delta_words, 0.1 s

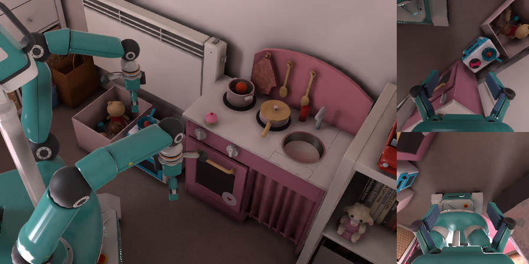R -46 1032 756, 0 100 0, 18 0 -98, 96. L -201 1070 1156, 0 100 0, -18 0 98, 96. Camera 1625, 2 73 69, 100 -3 0

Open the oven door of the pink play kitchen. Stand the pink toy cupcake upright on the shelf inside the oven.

R left 1 down 8 tipaway 0 L down 7 tipaway 0
